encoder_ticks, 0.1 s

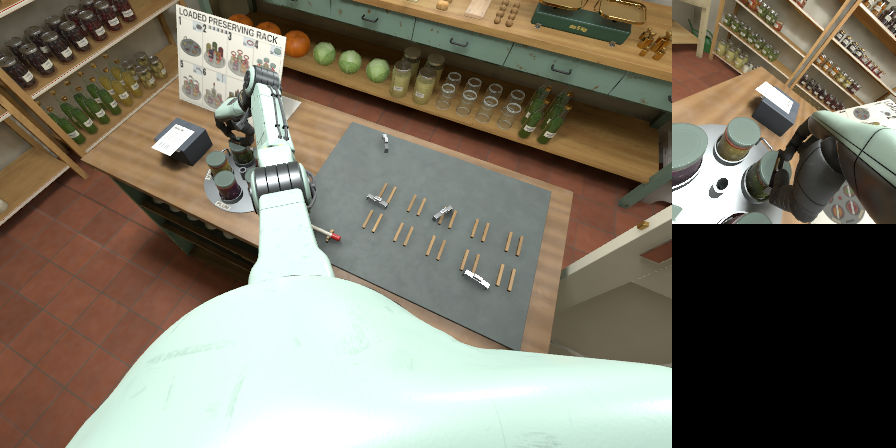R joints 3 54 38 30 -67 -54, 850 67 90, 2 2 -100, 71 71 3, 8, tips 23 36 129, 24 73 131, 8 54 76, -14 52 67. Torso joints 653. Head -17 60. Camera 94 -19 796, 48 -14 -87, -29 -96 0
2085,2663,2484,2393,1280,1436,8,23,36,129,24,73,131,8,54,76,-14,52,67,653,1859,2733

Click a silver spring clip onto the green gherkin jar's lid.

2085,2662,2486,2393,1279,1437,0,24,47,124,26,63,125,8,53,76,-14,52,67,653,1860,2733
